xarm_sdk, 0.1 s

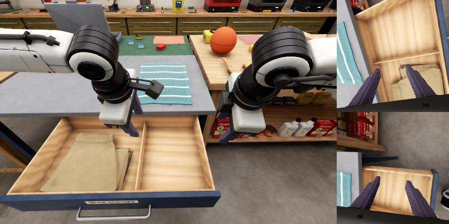R 447 -123 996, 33 0 -94, -94 0 -33, 64. L 445 136 995, 34 0 -94, -94 0 -34, 64. Base. Head 6 43. Camera 153 8 1322, 73 7 -68, 10 -100 0
right.set_servo_cartesian([447.1, -123.3, 996.5, -160.5, -0.1, -90.1])
right.set_gripper_position(424)
left.set_servo_cartesian([445.3, 135.9, 995.3, -159.9, -0.3, -89.8])
left.set_gripper_position(425)
base.move(0.0, 0.0, 0.0)
head.move(5.6, 43.0)

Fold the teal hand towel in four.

right.set_servo_cartesian([447.1, -123.8, 996.4, -160.4, 0.0, -90.1])
left.set_servo_cartesian([445.4, 134.9, 995.3, -159.9, -0.2, -89.8])
base.move(0.0, 0.0, 3.0)
head.move(5.7, 43.0)
